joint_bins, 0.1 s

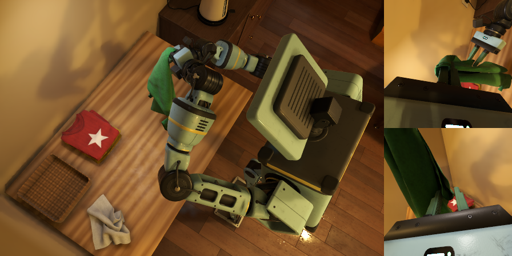R joints 78 14 -39 81 88 -40 -36, 644 45 378, 40 92 -5, 92 -40 0, 31. L joints 124 28 -61 98 63 -81 -32, 582 66 567, 80 -35 -49, -53 0 -85, 3. Torso joints 457. Base. Camera 265 567 1412, 13 -36 -92, -82 -56 10

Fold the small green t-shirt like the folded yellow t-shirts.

128 128 128 128 128 128 128 71 128 128 128 128 128 128 128 0 128 128 128 128
